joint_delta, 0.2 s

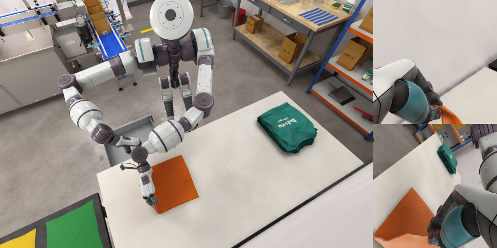R joints 103 80 -83 110 119 -55 -88, 638 -360 1035, 43 6 -90, -15 99 0, 0, tips 20 47 154, 30 62 155, 7 63 154. L joints 105 -13 -87 54 24 -77 83, 910 -310 1035, 34 5 -94, -93 -15 -34, 0, tips 19 -50 153, 30 -65 156, 6 -58 151. Torso joints 477. Base. Camera 1244 -156 2094, -58 10 -81, 23 97 -5

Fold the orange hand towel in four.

R499497500503498500508501t506540481i498475487m500491495 L499507502508503497496500t507463482i498529486m501505497
